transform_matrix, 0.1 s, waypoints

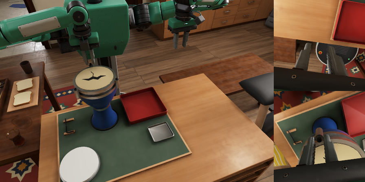R 390 -52 302, 0 1 -100, 6 100 1, 17. L 422 350 334, 0 1 -100, 7 -100 -1, 32. Base. Camera 1113 7 753, -72 14 -68, 23 97 -4
right matrix: -0.998 0.059 0.002 0.390 0.059 0.998 0.006 -0.052 -0.002 0.006 -1.000 0.302; gripper: 0.017
left matrix: 0.998 0.070 -0.004 0.422 0.070 -0.998 0.006 0.350 -0.003 -0.006 -1.000 0.334; gripper: 0.032
base: 0.000 0.000 0.000

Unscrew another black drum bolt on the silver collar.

right matrix: -0.862 0.506 -0.003 0.390 0.506 0.862 0.008 -0.052 0.006 0.005 -1.000 0.304
left matrix: 0.998 0.068 -0.006 0.423 0.069 -0.998 0.003 0.350 -0.006 -0.003 -1.000 0.334
